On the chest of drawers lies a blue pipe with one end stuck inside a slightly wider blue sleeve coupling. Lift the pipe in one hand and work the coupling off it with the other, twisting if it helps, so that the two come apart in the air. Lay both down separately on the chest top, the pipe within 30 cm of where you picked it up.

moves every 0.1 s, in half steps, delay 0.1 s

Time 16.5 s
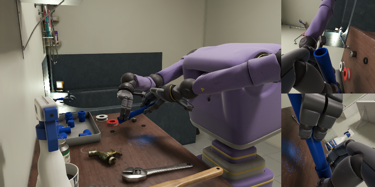C513 R483571447479587455509456411020t517520605i526555607m507555607e519555553 L503564452428570502530534411014t514477605i526447606m507447606e599513394

Rt507548471i500467478m500479490 Lt498490497m500504498
Lt499486496i500510496m500506498
R501496503500500500500 L504496504t501475491i500518491m500510496
Lt503466484i500524486m500514493
R501498503 L506496505
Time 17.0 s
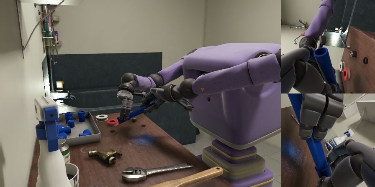C513 R483571447479587455509456411019t517521605i526555607m507555607e519555553 L503564451428570502531534411013t513476605i526447606m507447606e599513394

R498498504 Lt506463482i500526484m500516493
L508496506t507460478i500529481m500518491
R496498503 Lt509457474i500531478m500519490
R495500502 L512494508t510454471i500532477m500519490
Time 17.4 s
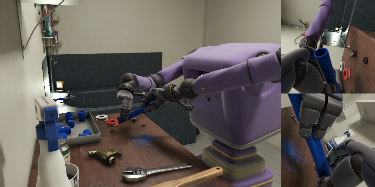C513 R483571447479587455509456411019t517520605i526555607m507555607e519555553 L504564451428570502531534411011t512475605i526449606m507449606e599512394

R490500502 L513494509i500531477
R487502503 L517492511t513456472
R490502502 L518492509t514466476i500527480m500515493
R491500500 L517492506t511468477
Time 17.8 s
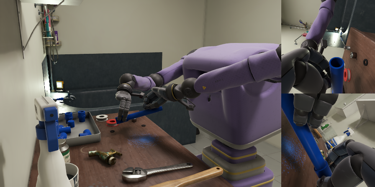C513 R481572447479587455509456411019t517520605i526555607m507555607e520554552 L505563452428570502531534411000t512461600i526455604m507455604e600509394

R489500499e500482487 L516494508t510469477i500528479m500516492
R488500501e498480490 L515494505t507470477i500526480m500514493
R492498503e500484491 L514494507t507470476i500526479m500514492
R498498504 Lt507469476i500526479m500514492
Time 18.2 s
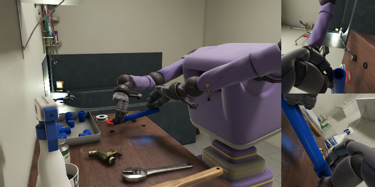C513 R478573446479587455509456411019t517520605i526555607m507555607e520551550 L508562453428570502530535411000t517457600i526458604m507458604e601505395

Lt506472480i500524482m500513493
Lt504477484i500520486m500510495
Lt502482488i500516490m500508497
R503496504500500500500 L502494510501502498500t501485490i500513492m500505498
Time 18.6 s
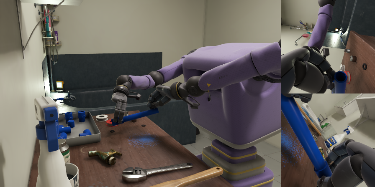C513 R477573446479587455509456411019t517520605i526555607m507555607e520550549 L509562453428570502530534411000t517458601i526459605m507459605e601504395

L497488514505506494500t499501498i500498499m500493501
L497482501506506492500t498523503i500479503m500481503
L494480481505504489500t498531503i500472503m500477503
L492478485506506487500t498530503
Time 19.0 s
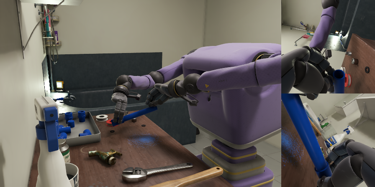C513 R477573446478587455509456411019t516520605i526555607m507555607e520551550 L508560453432573507530536411005t516468602i526447607m507447607e603515392

L489482490508508488500t500517501m500488500
L485486490508510488500t501506500
L482494491509510487500t501501501i500498499m500498499
L483500494509508487500
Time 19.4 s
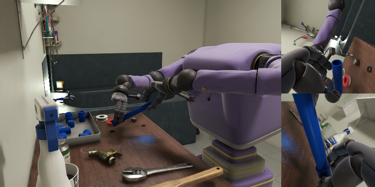C513 R477573446479587455509456411019t516520605i526555607m507555607e520550549 L505558449441579515528538412044t515490604i526430608m507430608e602525391

L487508496509508487500t501499501
L488512496508508488500
L491516500508508488500
L493518505506508487500t501499500i500501499m500501499
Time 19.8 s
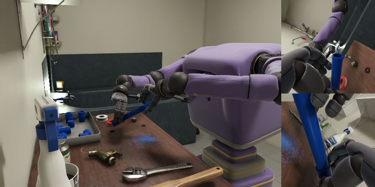C513 R477573446479587455509456411019t516520605i526555607m507555607e520550549 L502561448450583524526542413043t516489605i526431607m507431607e598530394

L495518506504504491500
L498518508502502496500
L502518510
L502514510
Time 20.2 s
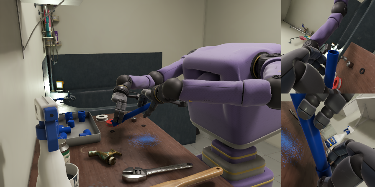C513 R477573446479587455509456411019t516520605i526555607m507555607e520550549 L501566449456585529526543413042t517489605i526432606m507432606e594533396

L503508508
L504504506
L502502505
hold
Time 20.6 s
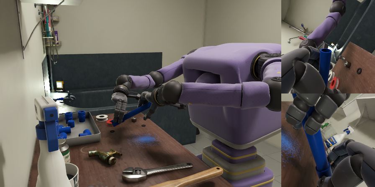C513 R477573446479587455509456411019t516520605i526555607m507555607e520550549 L502568450456585529526543413042t517489605i526432606m507432606e594534396

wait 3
L502496501
L502494501
hold
L502496501
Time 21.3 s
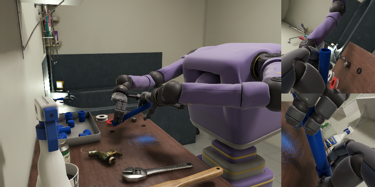C513 R477573446479587455509456411019t516520605i526555607m507555607e520550549 L501568450456585529526543413042t517489605i526432606m507432606e594535396

hold
hold
L497492505500496496500
L494486508501494489500
Rt509548470m500480490 L493482510499492484500
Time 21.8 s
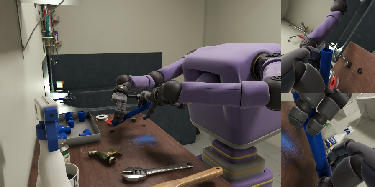C513 R477573446479587455509456411019t516521605i526555607m507555607e520550549 L501567450457586528528542414042t517489605i526432606m507432606e593534396

L493482510499490479500e477466511
L493484510500492482500e479470512
L495488506499494488500
L500494504501496494500
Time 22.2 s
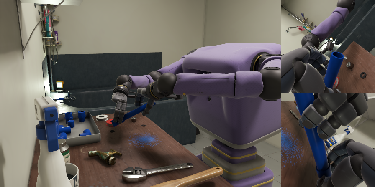C513 R477573446479587455509456411019t518521605i526555607m507555607e520550549 L499564452468591526540538416042t517489605i526432606m507432606e589527398

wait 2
L502496501
Lt500495500i500505500m500505500
L500496500
hold
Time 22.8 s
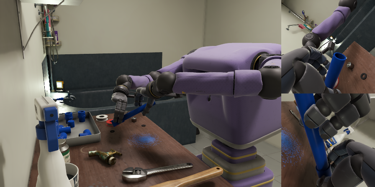C513 R477573446479587455509456411019t518521605i526555607m507555607e520550549 L499564452468591526541538417040t517488605i526432606m507432606e589527398

L499496502t500496500i500505500m500505500
hold
Lt500497500i500504500m500504500
Lt500497500i500504500m500504500
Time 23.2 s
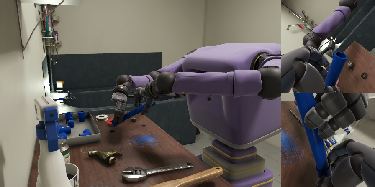C513 R477573446479587455509456411019t518521605i526555607m507555607e520550549 L499564452468591526541538417028t517483605i526439606m507439606e589527398

Lt500497500i500504500m500504500
Lt500497500i500504500m500504500
Lt500496500i500504500m500504500
Li500504500m500504500
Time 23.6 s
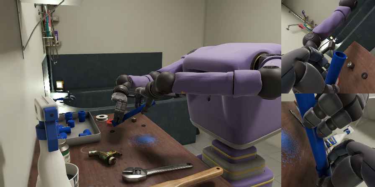C513 R477573446479587455509456411019t518521605i526555607m507555607e520550549 L499564452468591526541538417021t517480605i526444606m507444606e589527398

Lt500501500i500505500m500499500
Li500505500m500499500
Lt501489498i500506498m500503499
Lt503469489i500519491m500510496
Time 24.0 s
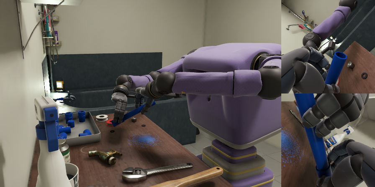C513 R477573446479587455509456411019t518521605i526555607m507555607e520550549 L499564452468591526540538417019t517480605i526446607m507446607e589527398

Lt506455475i500529481m500516492
Lt507454470i500532477m500519490
Lt506454471i500533477m500520490
L505498503t506455471
L507496504
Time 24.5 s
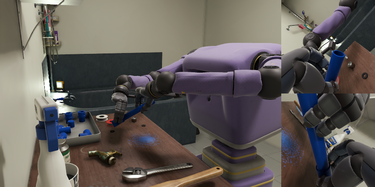C513 R477573446479587455509456411019t518521605i526555607m507555607e520551549 L499564452468591526540538417013t518475605i526447606m507447606e589527398

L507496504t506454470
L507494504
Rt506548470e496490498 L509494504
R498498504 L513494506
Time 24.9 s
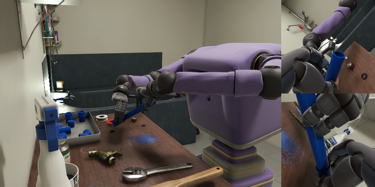C513 R478573446479587455509456411019t518521605i526555607m507555607e519550550 L499563452468591526540538417013t518476605i526448606m507447606e590526398

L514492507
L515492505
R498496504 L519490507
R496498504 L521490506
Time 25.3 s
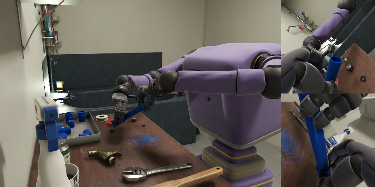C513 R478573446479587455509456411019t517521605i526555607m507555607e519550550 L501562453468591526540538417012t519476605i526448606m507448606e591526397

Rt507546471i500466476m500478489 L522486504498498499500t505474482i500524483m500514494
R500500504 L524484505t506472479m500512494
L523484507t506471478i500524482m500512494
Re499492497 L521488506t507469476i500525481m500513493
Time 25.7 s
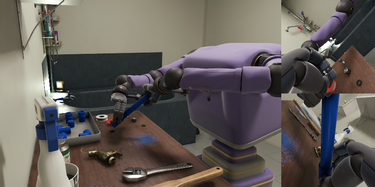C513 R476573446479587456508456410018t516522605i526556607m507556607e519549549 L506561454468591525541537417000t517459600i526458603m507458603e594524395

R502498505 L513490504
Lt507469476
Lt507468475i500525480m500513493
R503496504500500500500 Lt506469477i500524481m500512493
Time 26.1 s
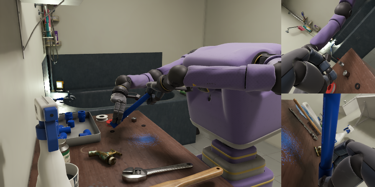C513 R476574446478587456508456410018t516522605i526556607m507556607e519548549 L509559455468591525541537417000t517459601i526459603m507459603e596523394

L503496504t504477484i500516488m500506497
L504494509t500500498i500495500m500488502
L505492512t498528503i500472504m500474504
L506492514t498535503i500469503m500470503
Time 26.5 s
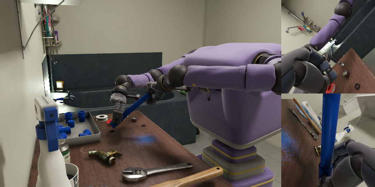C513 R476574446478587456508457410018t515522605i526556607m507556607e519547549 L509559455468591525541537417000t517459601i526457604m507457604e596523394

L507494513t498531503m500473501
Rt511546472i500466476 L505494512t500516501i500489500m500486499
L503494508499500502500t501505500m500496499
Lm500501500
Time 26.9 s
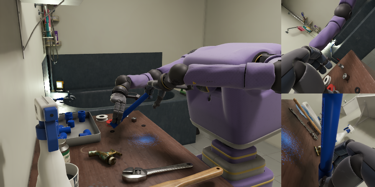C513 R476574446478587456508457410018t514522605i526556607m507556607e519548549 L510558457468591526541537417050t515492605i526426607m507426607e596522394

L500498500500500504500
L496500498500500509500t500500501i500501500
R504494502498500504500 L496500496498502508500t501499501i500501499m500501499
R504492502497500510500 L494500495498502508500
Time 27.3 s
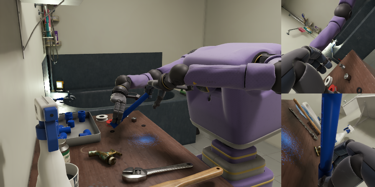C513 R476574446478587456508457410018t516522605i526555607m507555607e519548549 L509558457465590525539539417050t516493605i526427607m507427607e597523394

R501488503496500516500 L491500496500500509500
R499482502494500521500 L489502495501500507500
R499480502492500525500 L488502492499500506500
R499480502494500526500 L488502492498500508500
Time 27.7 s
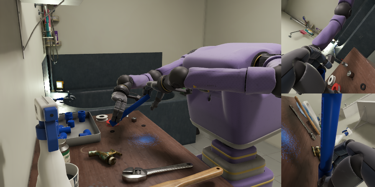C513 R475571445469583453513455412018t516522605i526555607m507555607e518549551 L507559455460588525536541416049t517492606i526428606m507428606e597525394

R499480502494500526500 L488502492500502509500
R497480501492500525500 L487504491500502509500
R497482501492500525500 L486502493498500508500
R499482502492500525500 L489502495498500508500
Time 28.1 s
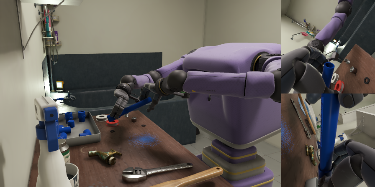C513 R474568445454572449522454414018t516522605i526555607m507555607e517551554 L503560453455586525533542416048t517492606i526428606m507428606e596529394

R501486503494500521500 L493500496499500506500
R504492502496500516500 L496498498500500504500
R505494503497500510500
L501498503
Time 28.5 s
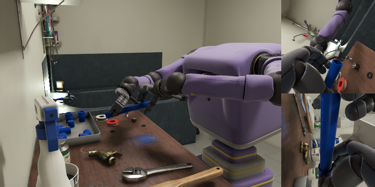C513 R473565444443561446530454416018t516522605i526555607m507555607e518552556 L501561451451584525531543415048t517492606i526428606m507428606e596530395

R503496504
hold
Lt500498500i500502500m500502500
L496500507500496500500t500495500i500505500m500505500
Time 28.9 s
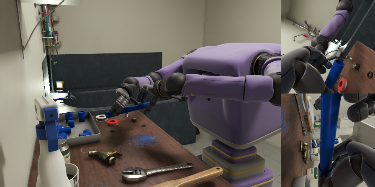C513 R473565445442560445531454417018t516522605i526555607m507555607e518553556 L501561451451584525531543415048t517492606i526428606m507428606e596531395

L490502515500488500500
L490502515500488500500t500496500i500505500m500505500e488484505
L495498511500490500500t500496500i500505500m500505500
L499498506t500496500i500505500m500505500
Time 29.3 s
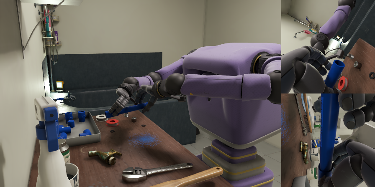C513 R473565445442560445531454417018t516522605i526555607m507555607e518553556 L499562453449583522536543417039t517487606i526433606m507433606e594529395

Rt511546471 L500498504500498500500t500496500i500505500m500505500
Lt500496500i500505500m500505500
Lt500496500i500505500m500505500
Lt500496500i500505500m500505500
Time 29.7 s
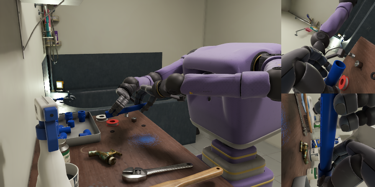C513 R473565444442560445531454417018t518522605i526555607m507555607e518553556 L499562454449584521538543418029t517483606i526439606m507439606e594527395

Lt500496500i500505500m500505500
Lt500495500i500505500m500505500
Lt500495500i500505500m500505500
Lt499500500i500505500m500499500
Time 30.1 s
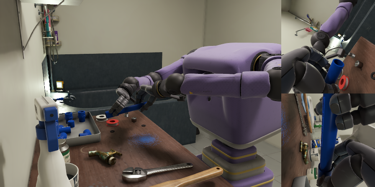C513 R473565444442560445531454417018t518521605i526555607m507555607e518553556 L499562454449583521538543418019t517479606i526445606m507445606e594527395

Lt500501500i500505500m500499500
Li500506500
hold
hold
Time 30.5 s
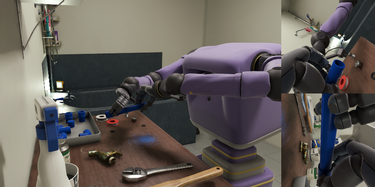C513 R473565445442560445531454417018t518521605i526555607m507555607e518553556 L499562454449583521538543418019t517481606i526447607m507447607e594527395

Li500506499
hold
Lt500494499i500503499m500500499
Rt507546471 Lt502474491i500516492m500509496
Lt505457479i500527483m500516492
Lt507451469i500533476m500520489
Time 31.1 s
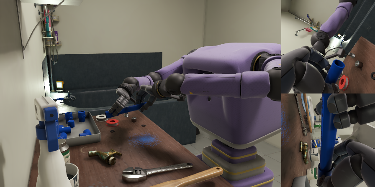C513 R473565444442560445531454417018t518522605i526555607m507555607e518553556 L499562454449583521538543418015t517478605i526448606m507448606e594527395

Lt507453470
L504498502m500520490
hold
hold
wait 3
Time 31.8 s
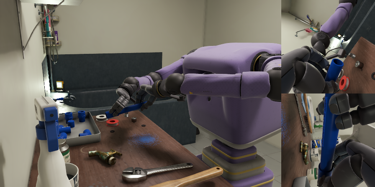C513 R473565444442560445531454417018t517522605i526555607m507555607e518553556 L499562454448583521537544418013t519476605i526448606m507448606e594527395

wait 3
R498496504 L505498503
L509498504
R496494503 L511498505
R494496504 L514498507
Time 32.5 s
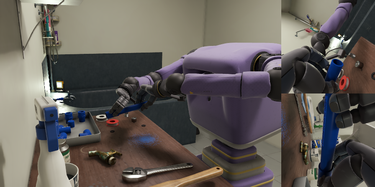C513 R473565444442560445531454417018t517522605i526555607m507555607e518553556 L499562454448583520537544418013t518477605i526448606m507448606e594527395

R490498502 L516496508t505454470
R487498503 L520496510
R494496499 L517494506
R496496500 L513496506
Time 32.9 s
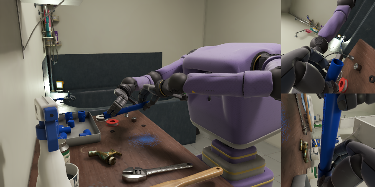C513 R471565444442560445531454417018t517521605i526555607m507555607e518551554 L502561455449583521537544418012t519476605i526449606m507449606e596527395

R499498502 L510494507t499457472
R501498503 L507496504t501468478i500526482m500514494
Lt506474482
Lt499509507i500497504m500497504
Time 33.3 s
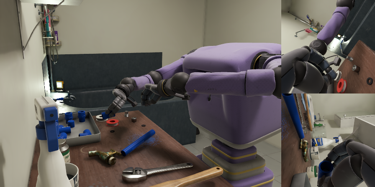C513 R470566443442560445531454417018t517521605i526555607m507555607e518551553 L503561456449583521538544418000t518458599i526458603m507458603e597525394

Lt499507506i500497503m500497503
Lt499505505
Lt501494498i500508496m500504498
Lt503480489i500518489m500511494
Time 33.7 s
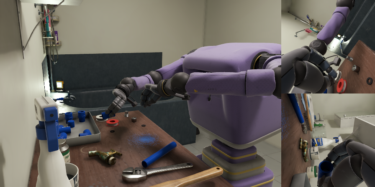C513 R470566443442560445531454417018t517521605i526555607m507555607e518551553 L503561456449583521538544418000t517462604i526455607m507455607e597525394

Lt502487494i500514493m500508497
Lt500496498i500507497m500504499
Rt508545473i500467477m500481490 L502496501t500501500i500503499m500501500
R512496504503500499500t508540479i500471481m500483492 L505496489498498499500t499506501i500497500m500496501
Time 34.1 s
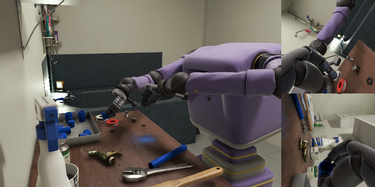C513 R470566443442560445531454417018t517521605i526555607m507555607e518551553 L503561456449583521538544418000t517461603i526456607m507456607e597525394

R522496504506498501500t507535485i500474485m500485494 L512496472495494497500t499517502i500486501m500485501
R539498506513496502500t506529489i500478488m500487494 L522492442491490496500t499524501i500478500m500481500
R552504508515496501500t505525492i500481491m500489496 L531492415490486493500t500522501i500480500m500480500
R555514507518496500500t505524493i500483492m500491497 L536494402488486492500t500513500m500488499e555486480
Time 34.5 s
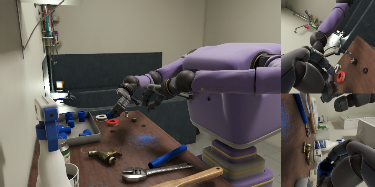C513 R475566444443564448533460414019t518520605i526555606m507555606e517551555 L507561445450586514544539419022t516478605i526441607m507441607e602524392

R551524505518496500500t504523493i500485493 L534496401488486492500i500495499e550486485
R540536504518496500500t504522494m500493498 L532502400488486492500m500499500e546496487
R530544504518496500500t503521494i500486494 L532506400488486492500e543500490
R519546503517496502500i500487494 L532514400488484492500t501499501i500501500m500501500e539500493
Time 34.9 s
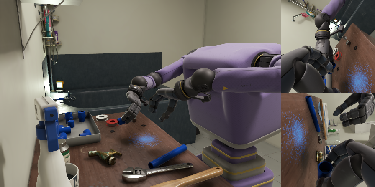C513 R485573445444570456535472411020t518519606i526554606m507554606e518553556 L514561423455589502555529421039t516487605i526433607m507433607e614521388

R512538504517496502500t503520495 L532520404488484492500
R507532504513496500500 L527530424487486491500t501499500
R504524502507498499500 L518534446488486492500
R501516503i500488495m500494498 L509528473490488493500
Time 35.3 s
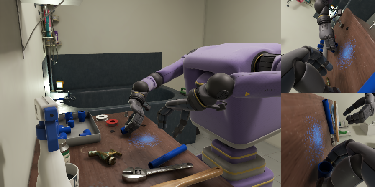C513 R487582445445574462538482409020t518519606i526554606m507554606e519553554 L521567403461591489565518426037t517486606i526433607m507433607e623522387

R503508504 L504518491493492496500
Rt502520495 L502508501495496497500
R501502503 L501502503
hold
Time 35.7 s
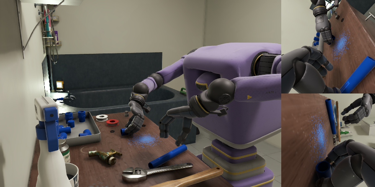C513 R487584445445574462538482409021t518519606i526555606m507555606e519554553 L522572400465592483569513429037t517486605i526434607m507434607e624522386

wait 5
L499498502
hold
L501496503
hold
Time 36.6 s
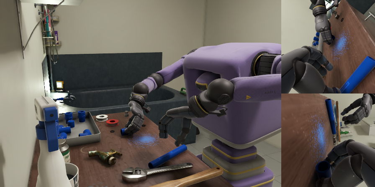C513 R487584445445574462538482409020t518519606i526555606m507555606e520554553 L521572400465592483569513429037t517486605i526434607m507434607e623522386

R501500503500500500500t501511498i500493497m500497499 L501502503
R501498503t500501500i500499500m500499500 L497514501
Rt500498500i500502500m500502500 L496528500
R501496503t500496500i500504500m500504500 L497538501
Rt500492500i500511500m500511500 L499540502
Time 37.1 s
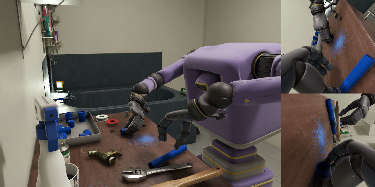C513 R487584445445574462538483409023t517517606i526556607m507556607e519554553 L521575400465592483569513429037t517486605i526434607m507434607e622524387

R503494504t500485499i500518500m500517500 L499534502500502500500
R503492504t500486499i500514500m500514500 L499524502
R503490504t501489499m500507500 L501514503e490502502
Rt500499500i500502500 L503506504
